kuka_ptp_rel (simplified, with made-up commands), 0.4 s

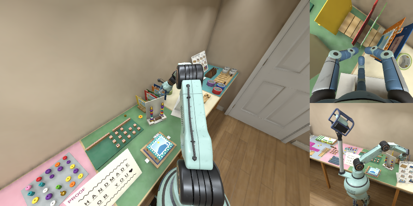R joints 51 48 69 43 55 12, 514 -443 169, 50 17 -85, 10 -98 -15, 19, tips 0 -17 146, 15 9 146, -15 9 146. Torso joints 302. Base. Camera 28 149 741, 51 -54 -67, -73 -69 0

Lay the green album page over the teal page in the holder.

PTP_REL {A1 -0.16, A2 -0.18, A3 0.70, A4 -0.01, A5 -1.09, A6 -0.01}
SET_thumb({thumb_x 0.0, thumb_y -2.6, thumb_z 0.7})
SET_index({index_x 1.1, index_y 0.5, index_z 1.8})
SET_middle({middle_x -1.9, middle_y 0.5, middle_z 1.8})
